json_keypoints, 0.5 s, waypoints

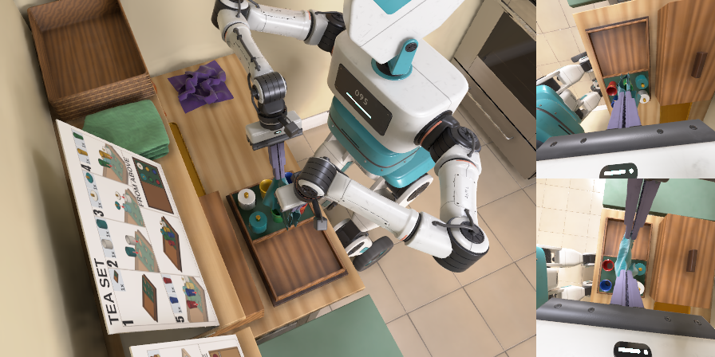R 408 12 262, 6 30 -95, 98 -20 0, 2. L 428 112 260, -6 -24 -97, 98 -21 -1, 3. Base. Camera 768 451 1230, -29 -40 -87, -83 56 3
{"right": {"points": [400.9, -24.2, 376.1, 397.4, 14.5, 262.0, 419.2, 10.0, 262.0]}, "left": {"points": [434.7, 140.1, 376.7, 439.0, 109.4, 260.2, 416.9, 114.1, 260.4]}, "base": [0.0, 0.0, 0.000]}

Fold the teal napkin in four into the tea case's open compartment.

{"right": {"points": [392.7, 7.0, 367.5, 390.7, 45.4, 253.4, 410.3, 41.2, 253.4]}, "left": {"points": [426.6, 171.1, 368.6, 429.5, 140.7, 252.1, 410.0, 144.8, 252.2]}, "base": [0.0, -0.1, 0.000]}
